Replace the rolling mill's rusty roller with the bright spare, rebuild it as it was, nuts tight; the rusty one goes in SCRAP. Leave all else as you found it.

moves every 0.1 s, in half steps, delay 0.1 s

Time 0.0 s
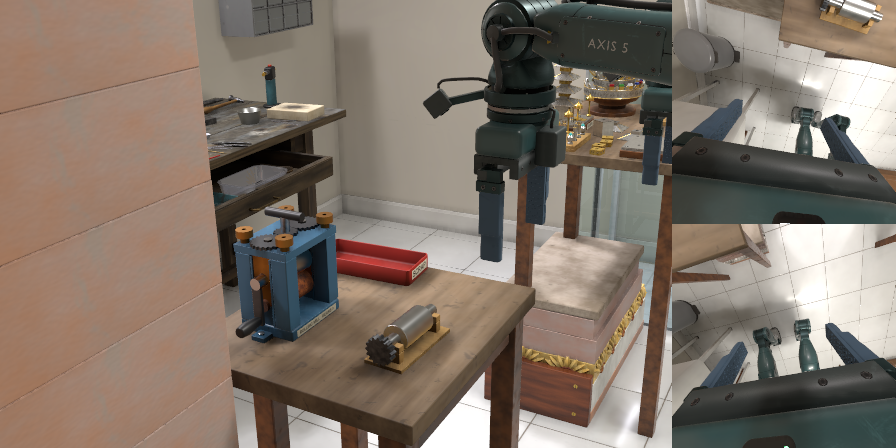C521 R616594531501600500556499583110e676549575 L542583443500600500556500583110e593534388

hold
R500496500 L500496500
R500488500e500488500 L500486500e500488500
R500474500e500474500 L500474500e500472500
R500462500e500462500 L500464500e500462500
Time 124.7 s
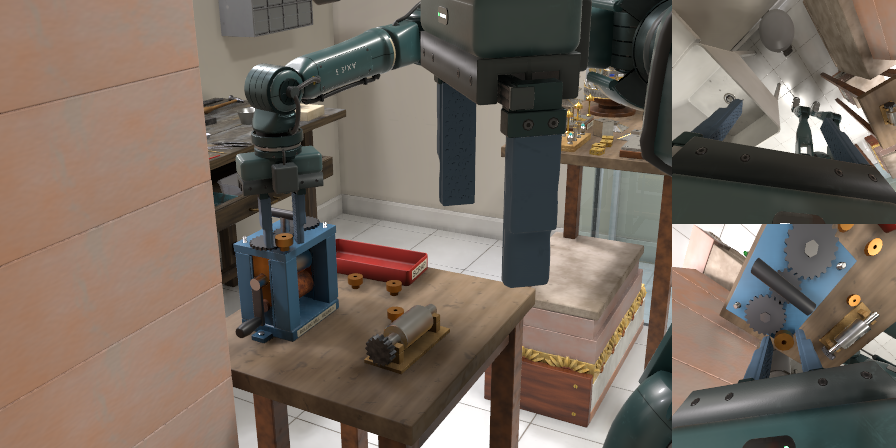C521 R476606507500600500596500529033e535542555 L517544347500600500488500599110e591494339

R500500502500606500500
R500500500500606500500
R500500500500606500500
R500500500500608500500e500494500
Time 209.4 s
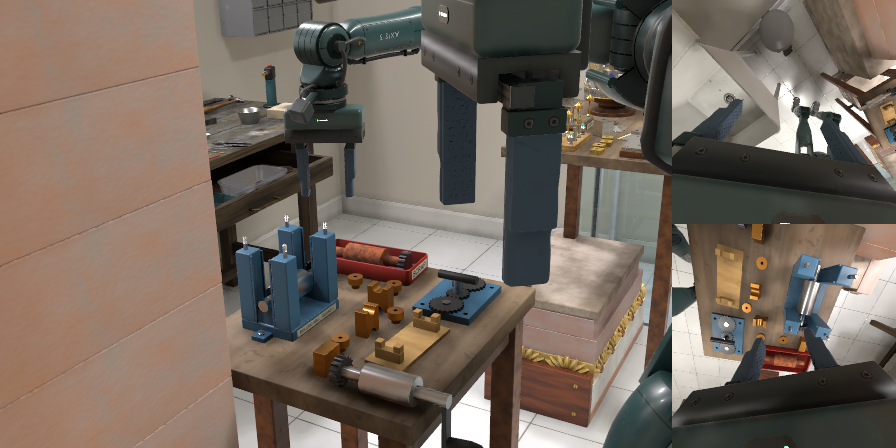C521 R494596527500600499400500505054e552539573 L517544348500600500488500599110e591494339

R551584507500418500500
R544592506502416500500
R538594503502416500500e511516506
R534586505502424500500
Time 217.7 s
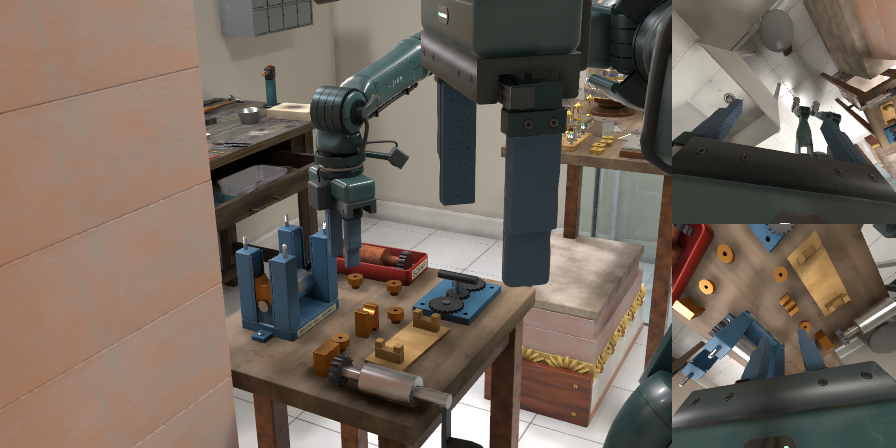C521 R497615510500600501549501413038e545545567 L517544348500600500488500599110e591494339

R533562499498434500500
R518534499498464500500
R504510499500490500500
hold
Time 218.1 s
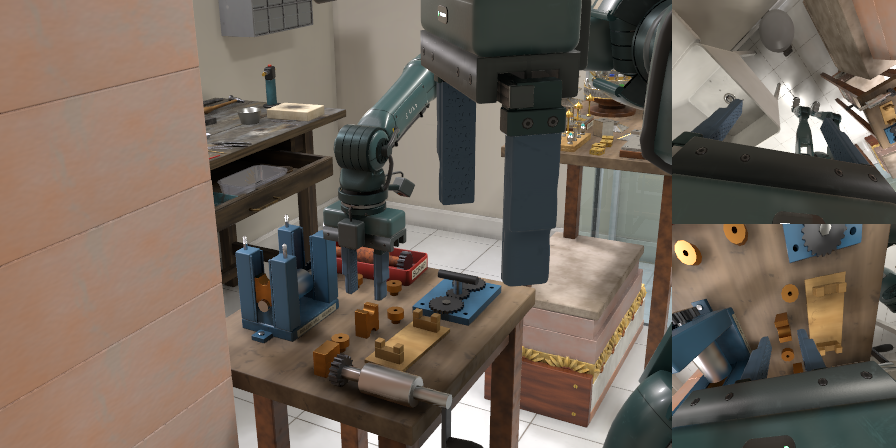C521 R505628509500600500584500446038e547549568 L517544348500600500488500599110e591494339

R500500502
hold
hold
R500518500
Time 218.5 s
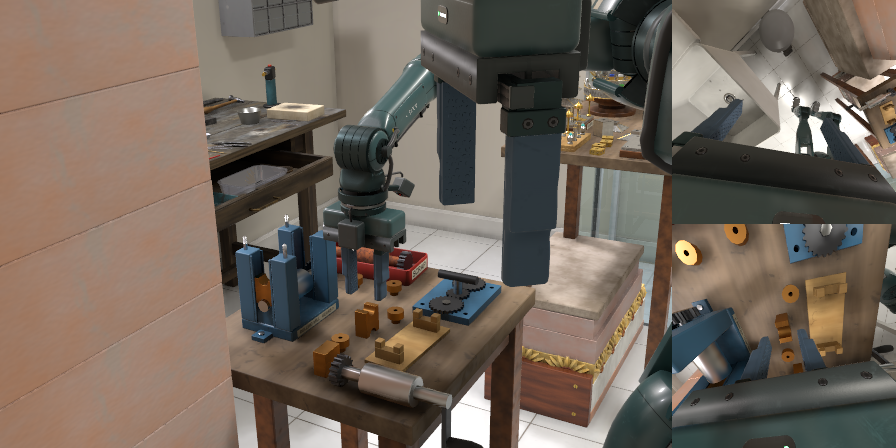C521 R505628509500600500584500446038e546549568 L517544348500600500488500599110e591494339

R500536500
R500542500
R498536500
R500522500
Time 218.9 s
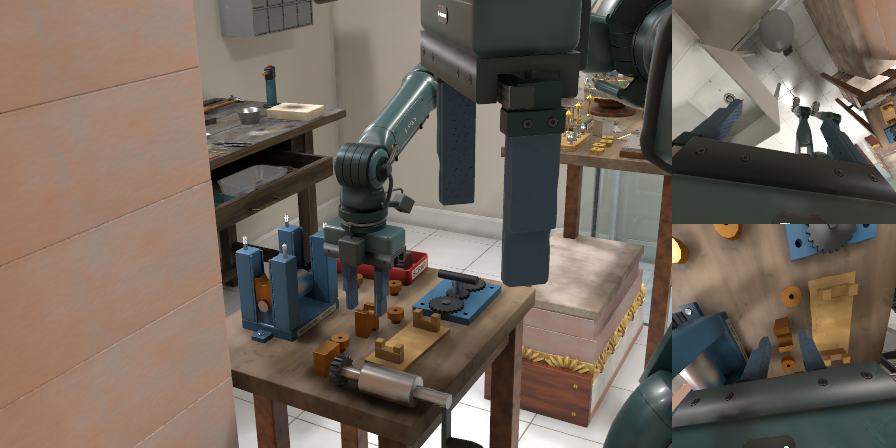C521 R505635509500600500584500446038e546552567 L517544348500600500488500599110e591494339

hold
hold
hold
R500500500500500500462
hold
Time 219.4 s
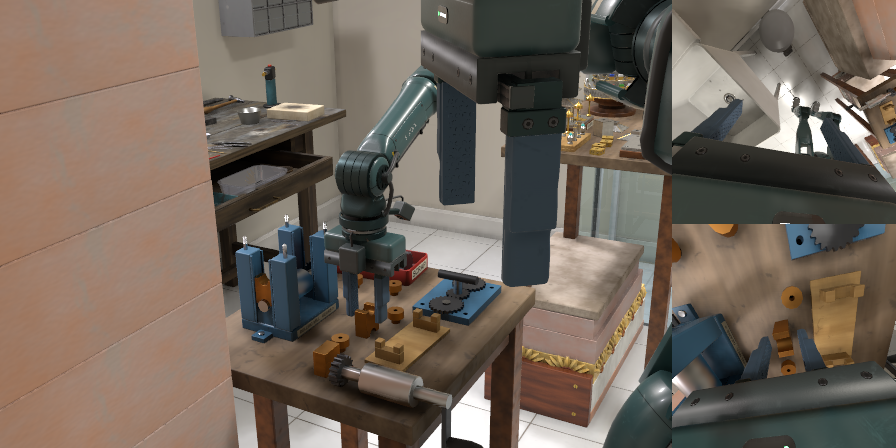C521 R505637509500600500584500446038e546553566 L517544348500600500488500599110e591494339

hold
hold
hold
hold
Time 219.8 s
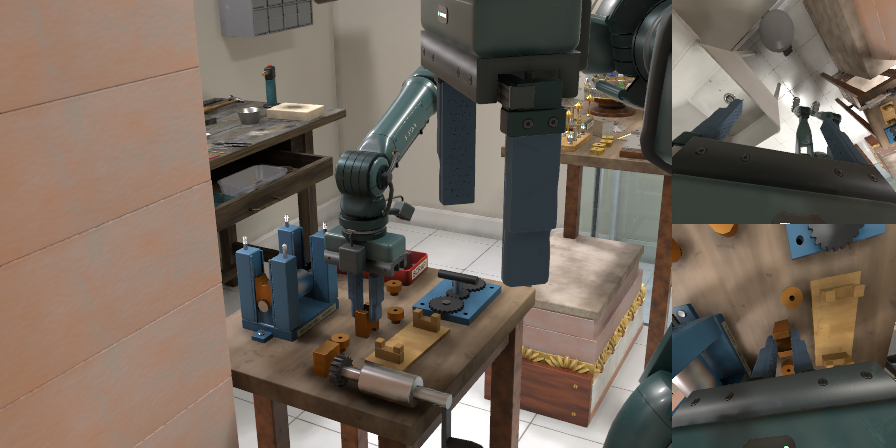C521 R505637509500600500584500446020e546553566 L517544348500600500488500599110e591494339

R500484502
R500458502
R493430505500510500500
R486408512500528500500
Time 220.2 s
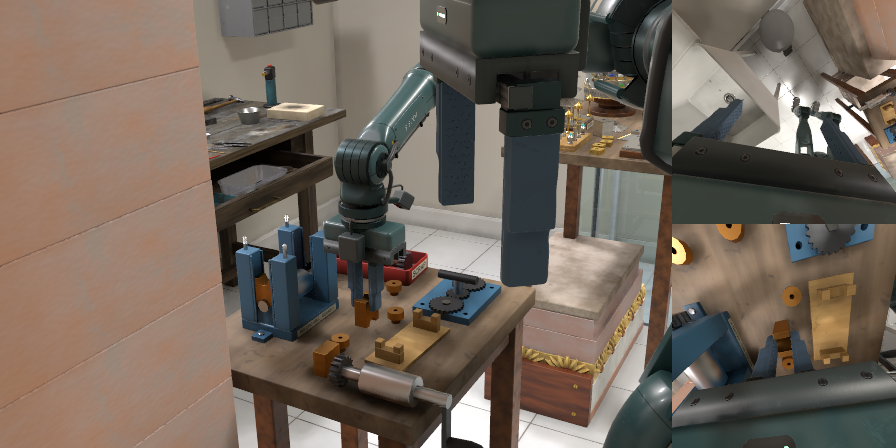C521 R505633510500600500584500446020e546552567 L517544348500600500488500599110e591494339

R478398523500554500500e512462516
R473400531500584500500e510458514
R466404538500602500500
R462408543500606500500
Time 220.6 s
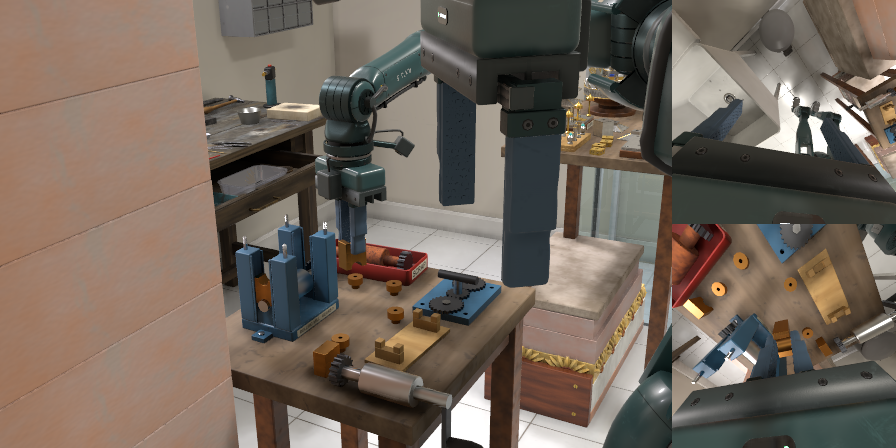C521 R499610515500600500547500412020e549544571 L517544348500600500488500599110e591495339

R454424552500606500500
R445440563500606500500
R445474563500590500500
R452514554500566500500
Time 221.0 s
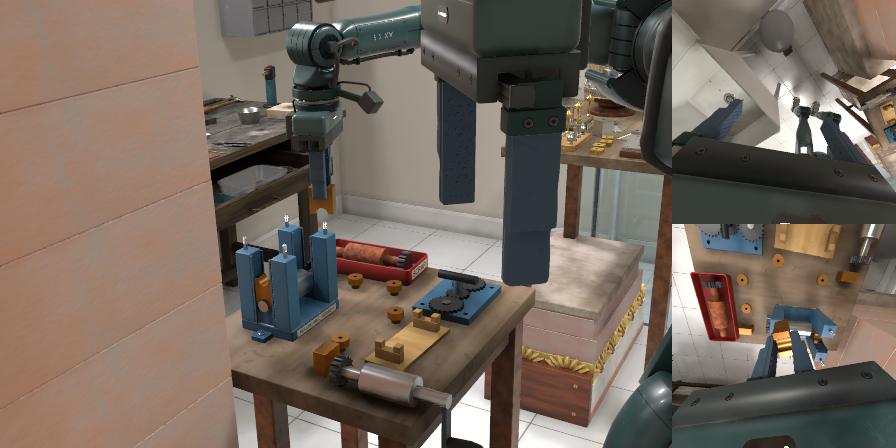C521 R490595526500600500477500403020e550539572 L517544348500600500488500599110e591495339

R469542536500538500500
R485552518500516500500
R495540505
hold
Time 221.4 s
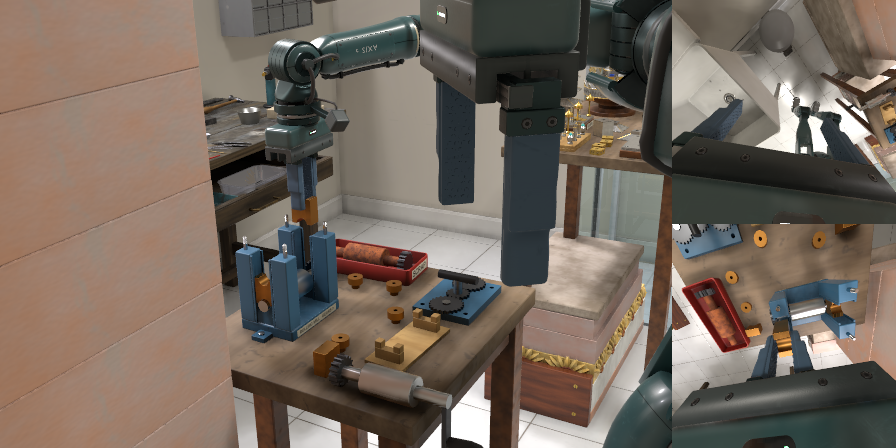C521 R483603535501600500446500416020e549541570 L517544348500600500488500599110e591495339

R500502498
hold
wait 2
R502500500
R502504500
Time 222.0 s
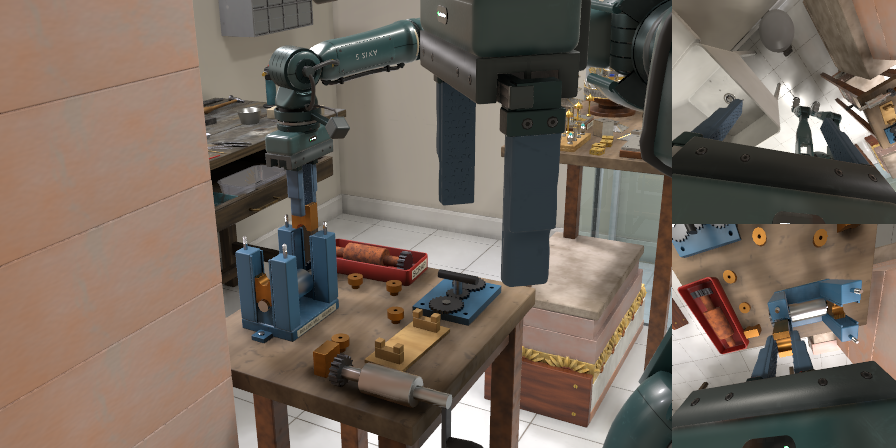C521 R483604534500600500446500416020e548542570 L517544348500600500488500599110e591495339

R500506500500500498500
R500508500
R500512500e496494497
R500512500e496496497
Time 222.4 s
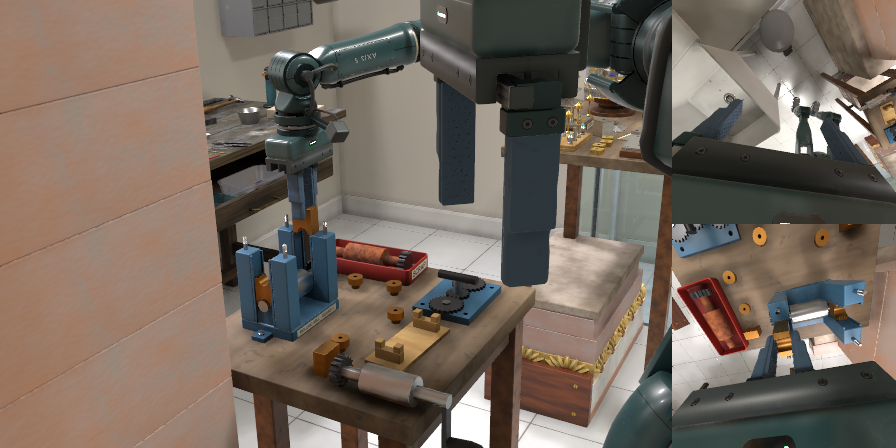C521 R483606534501600500446501416020e548543570 L517544348500600500488500599110e591495339

R500506500
hold
hold
R500498500
R500502500
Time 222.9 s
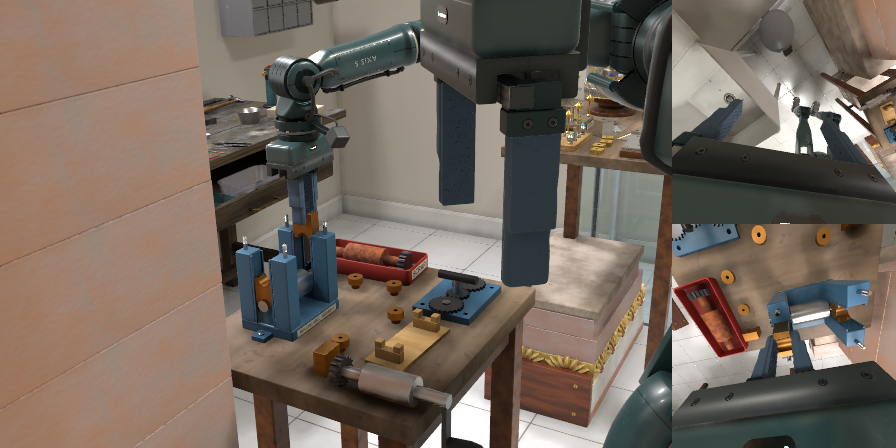C521 R483608535501600500446500416020e548542570 L517544348500600500488500599110e591495339

R500518500
R500536500
R500544500
R500546500
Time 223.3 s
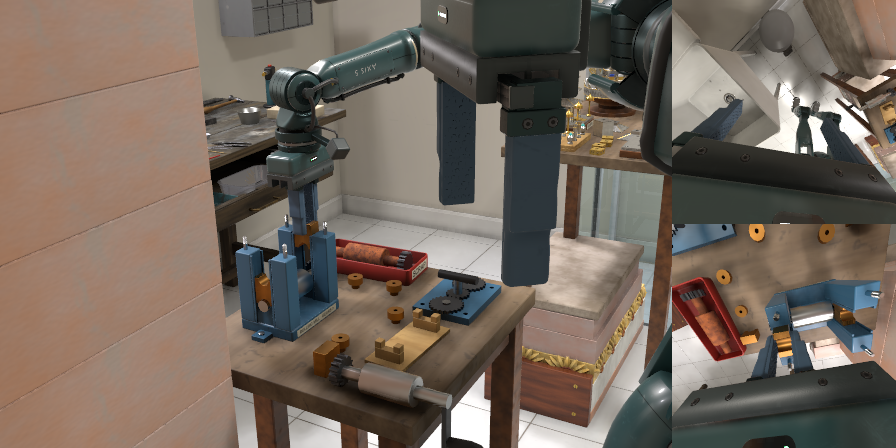C521 R483613534502600500446501416020e548544569 L517544348500600500488500599110e591495339

R498544500
R500542500
R500534500
R500522500
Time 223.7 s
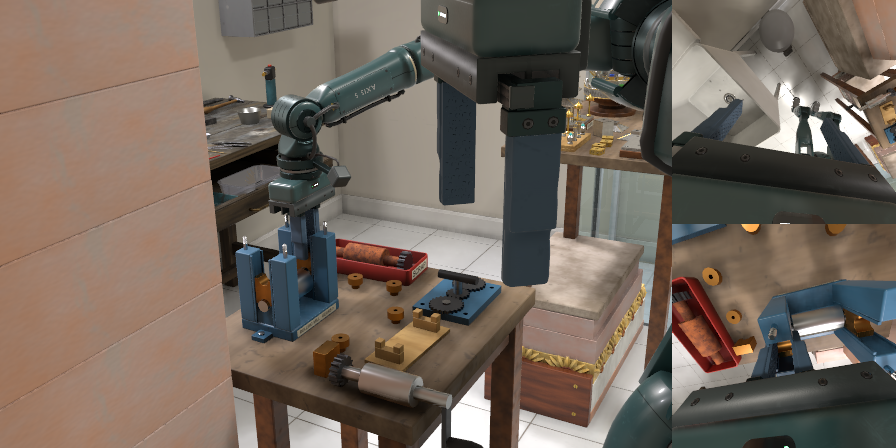C521 R483623534501600500446500416020e547548568 L517544348500600500488500599110e591495339

R500510502
hold
hold
hold
R500504500500500500518
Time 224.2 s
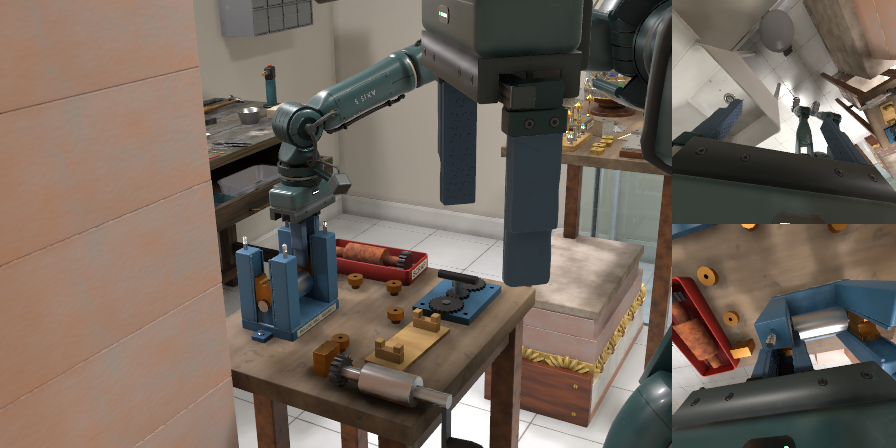C521 R483625534501600500446500416020e546549568 L517544347500600500488500599110e591494339

hold
hold
hold
hold
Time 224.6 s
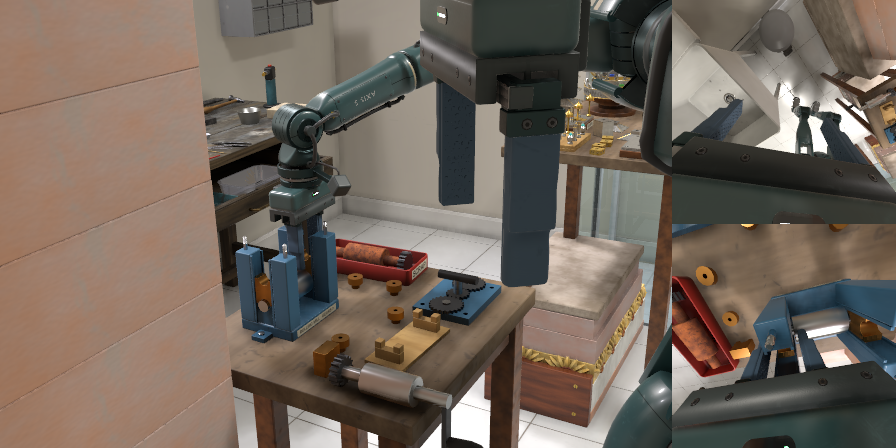C521 R483625534501600500446500416038e546549568 L517544348500600500488500599110e591495339

hold
R500484500
R500458500
R500434500
R500416500
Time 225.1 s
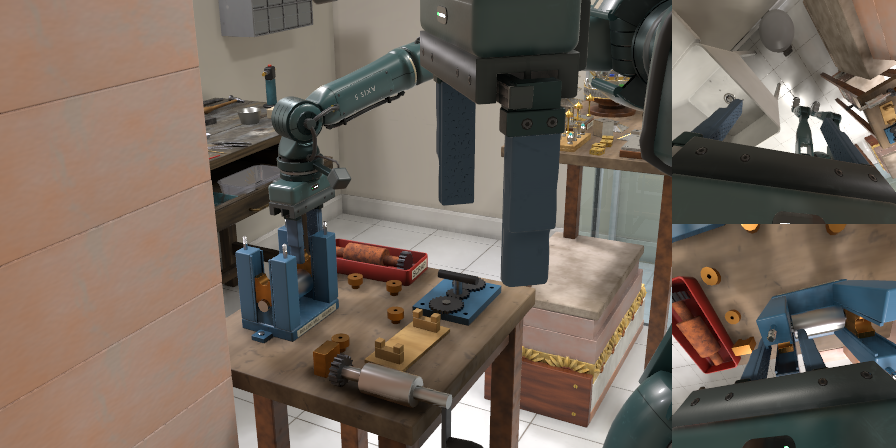C521 R483621534501600500446500416038e547547568 L517544348500600500488500599110e591495339

R503408490500494500500
R509412477500484500500
R518430456500458500500
R528464433500424498500e490482488
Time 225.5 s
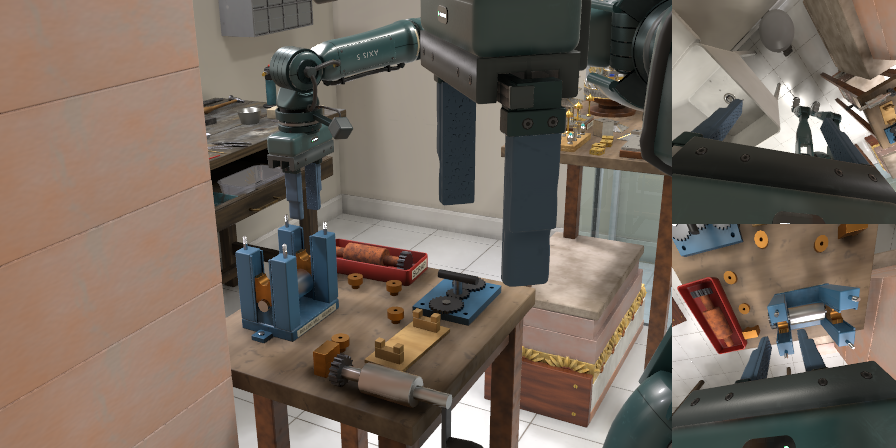C521 R484602532501600500451500413038e548541570 L517544348500600500488500599110e591495339

R532494420500404498500e482490483
R534514416500398500500e477502478
R534528418500396500500e477508477
R532534420500398500500
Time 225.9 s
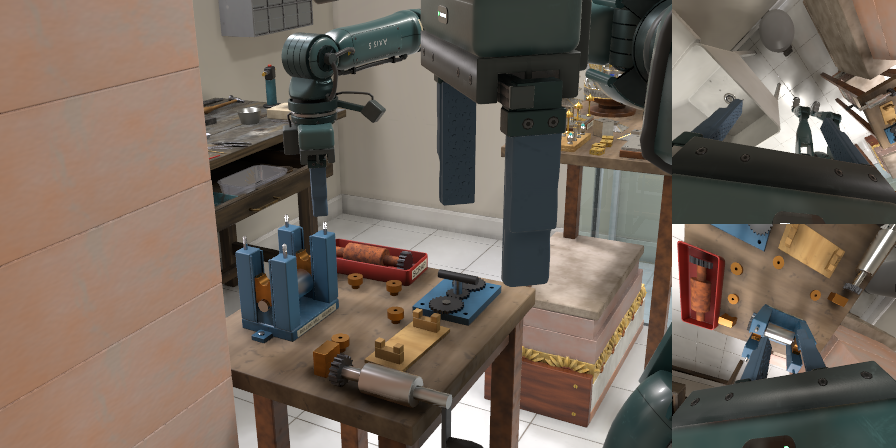C521 R490598516501600501516501401038e545539567 L517544347500600500488500599110e591494339

R532538420500398500500
R531540422500398500500
R531540422498398498500
R533542422498398498500
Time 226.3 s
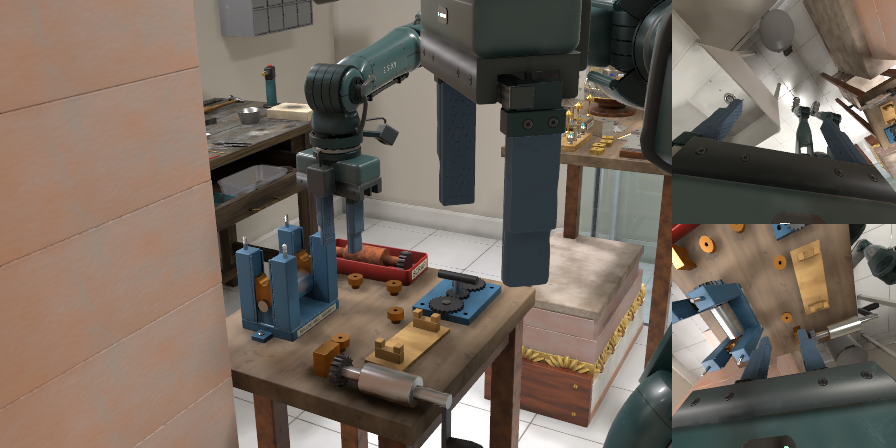C521 R497605500500600502576501435038e539543560 L517544348500600500488500599110e591494339

R531542424498400500500e470514453
R531542424498398500500e469510447
R529542423500398500500
R531546426498398500500
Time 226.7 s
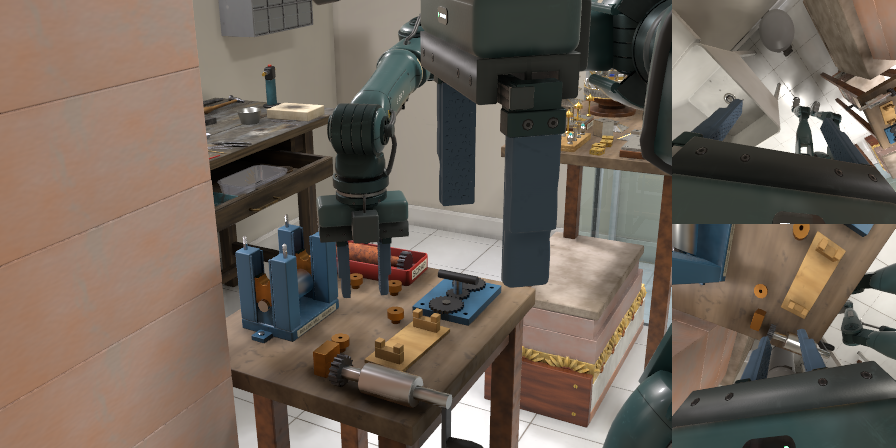C521 R505616481500600501598499518038e532546549 L517544348500600500488500599110e591494339

R528548433498404500500
R522546447498418500500
R513534467500446500500
R506516487500476500500
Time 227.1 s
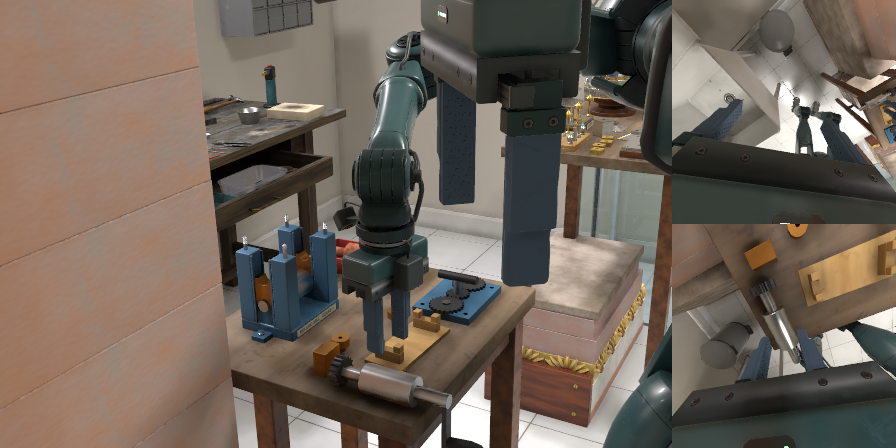C521 R511626466500600500562499578038e527551537 L517544347500600500488500599110e591494339

R502504498498494500500
hold
hold
hold
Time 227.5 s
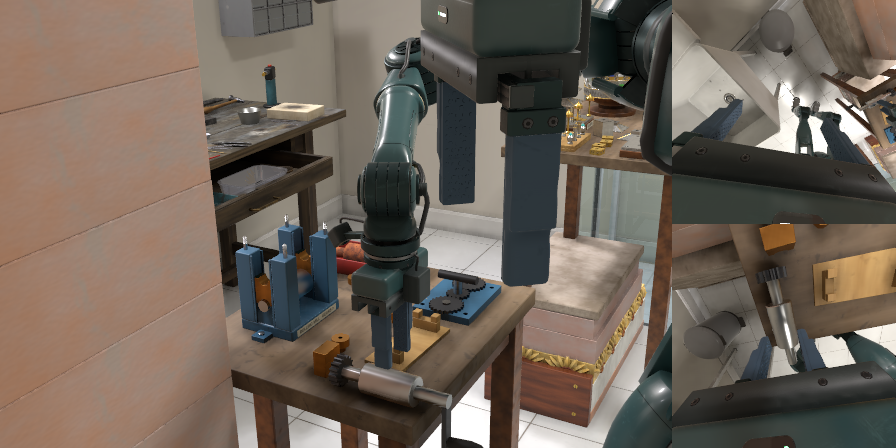C521 R512628464500600500553500585038e527553535 L517544348500600500488500599110e591494339

R500524500500500500516
R500548500
R500554502
R500548500
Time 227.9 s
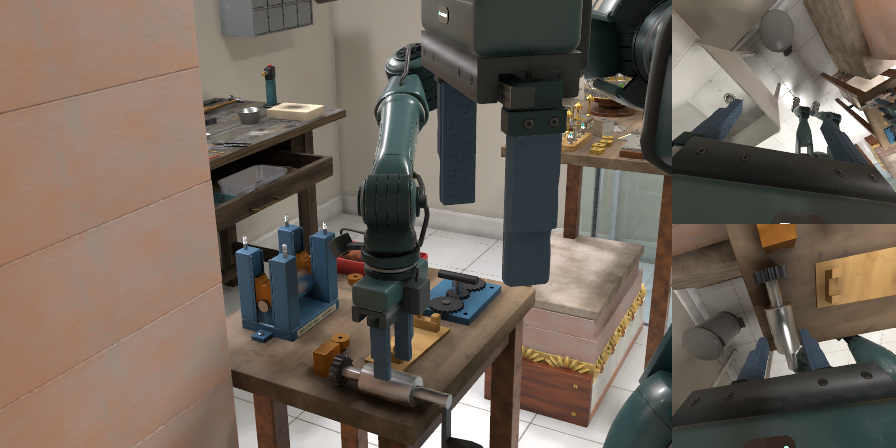C521 R512634464500600500553500585049e527555535 L517544348500600500488500599110e591494339

R502528500
R500510500
hold
hold
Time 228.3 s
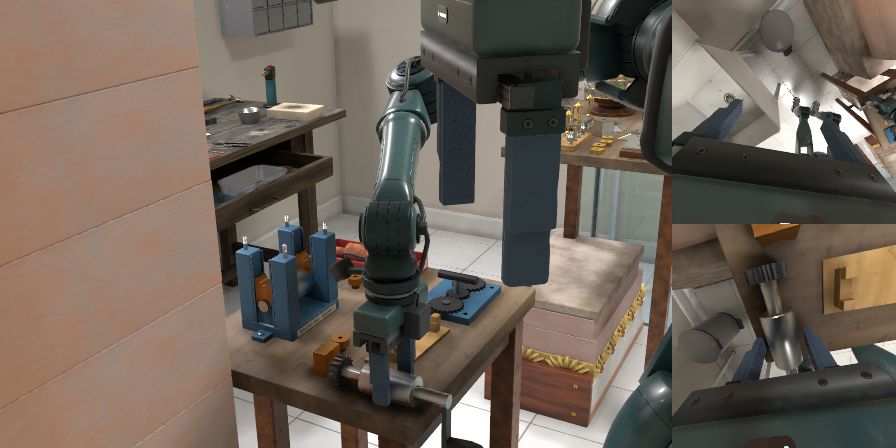C521 R512640464500600500553500585054e527559533 L517544348500600500488500599110e591494339

R500500500502500500460
R500500500502500500460
R500498500500500500460
R500498500498500500460
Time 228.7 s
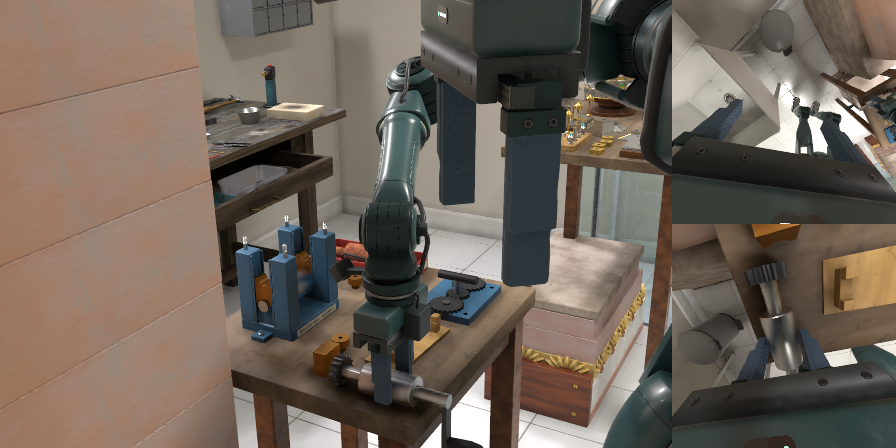C521 R512641464500600501553499585040e527559533 L517544348500600500488500599110e591494339

R500494500
R500472502500500500500
R497442506500502500500
R486414516498512502500
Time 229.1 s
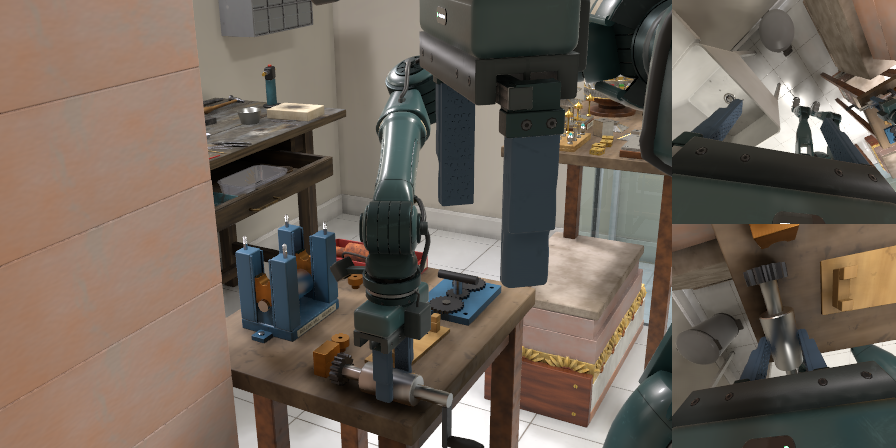C521 R512640465500600500553500585040e527558534 L517544348500600500488500599110e591494339

R477400535500524500500
R464404553500540500500
R459418563500554500500
R456428570500562500500e523462554
